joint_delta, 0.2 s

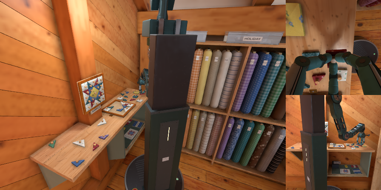R joints 7 16 103 16 -81 158, 517 -26 60, 0 0 -100, -95 -30 0, 9, tips 0 -12 151, 11 6 151, -11 6 151. Torso joints 682. Base. Camera -746 324 635, 87 -25 -42, -27 -96 1

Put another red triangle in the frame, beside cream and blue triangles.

R484477553531458464491t500506497i491495495m509495495 B500500500
